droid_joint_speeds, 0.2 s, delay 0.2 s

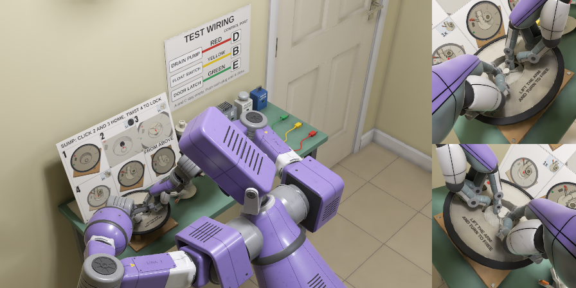R joints 129 19 -83 119 67 -79 82, 429 101 58, -13 13 -98, 91 41 -7, 0, tips 33 78 95, 28 109 122, 5 40 64, -10 38 59. L joints 15 113 22 132 99 -43 32, 428 202 58, -13 -13 -98, -91 41 7, 0, tips 32 -78 94, 28 -108 122, 5 -40 64, -10 -37 58. Torso joints 293. Base. Camera -588 797 1337, 57 -52 -63, -68 -73 -1

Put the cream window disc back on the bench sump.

[0.00, 0.00, 0.01, -0.01, 0.01, 0.00, -0.01, 1.00, 0.000, 0.000, 0.000, 0.000, 0.006, -0.004, 0.000, 0.000, 0.000, 0.000, 0.000, 0.000, 0.01, 0.00, 0.01, -0.01, 0.03, -0.02, -0.03, 1.00, 0.000, 0.000, 0.000, 0.000, 0.000, 0.000, 0.000, 0.000, 0.000, 0.000, 0.000, 0.000, 0.000, 0.000, 0.000, 0.00]
